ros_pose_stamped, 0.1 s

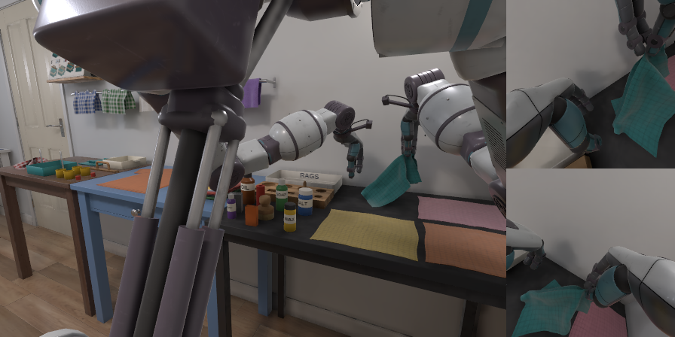R 852 -201 973, 9 -1 -100, 100 0 9, 0, tips 22 51 152, 31 68 154, 6 64 153. L 848 -28 886, 3 -7 -100, -99 9 -4, 60, tips 21 -18 153, 30 -98 155, 5 -98 155. Base. Camera -241 -165 1120, 86 46 -21, 47 -88 -1
right_pose: {position: {x: 0.8521, y: -0.2007, z: 0.9725}, orientation: {x: 0.706, y: 0.707, z: 0.029, w: 0.037}}
right_gripper: {position: 0.0000}
right_thumb: {thumb_x: 0.0218, thumb_y: 0.0510, thumb_z: 0.1521}
right_index: {index_x: 0.0311, index_y: 0.0680, index_z: 0.1541}
right_middle: {middle_x: 0.0061, middle_y: 0.0636, middle_z: 0.1528}
left_pose: {position: {x: 0.8479, y: -0.0278, z: 0.8864}, orientation: {x: 0.672, y: -0.740, z: 0.037, w: 0.012}}
left_gripper: {position: 0.0602}
left_thumb: {thumb_x: 0.0211, thumb_y: -0.0175, thumb_z: 0.1531}
left_index: {index_x: 0.0300, index_y: -0.0978, index_z: 0.1547}
left_middle: {middle_x: 0.0055, middle_y: -0.0984, middle_z: 0.1547}
base: {forward: 0.0000, left: 0.0000, turn_left: 0.000}

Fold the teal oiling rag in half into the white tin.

right_pose: {position: {x: 0.8521, y: -0.2006, z: 0.9724}, orientation: {x: 0.706, y: 0.707, z: 0.029, w: 0.037}}
right_thumb: {thumb_x: 0.0251, thumb_y: 0.0763, thumb_z: 0.1411}
right_index: {index_x: 0.0292, index_y: 0.0501, index_z: 0.1461}
right_middle: {middle_x: 0.0059, middle_y: 0.0591, middle_z: 0.1496}
left_pose: {position: {x: 0.8473, y: -0.0305, z: 0.8671}, orientation: {x: 0.672, y: -0.740, z: 0.037, w: 0.021}}
left_gripper: {position: 0.0601}
left_thumb: {thumb_x: 0.0214, thumb_y: -0.0174, thumb_z: 0.1534}
left_index: {index_x: 0.0297, index_y: -0.0979, index_z: 0.1550}
left_middle: {middle_x: 0.0055, middle_y: -0.0986, middle_z: 0.1548}
base: {forward: -0.0001, left: 0.0000, turn_left: 0.000}
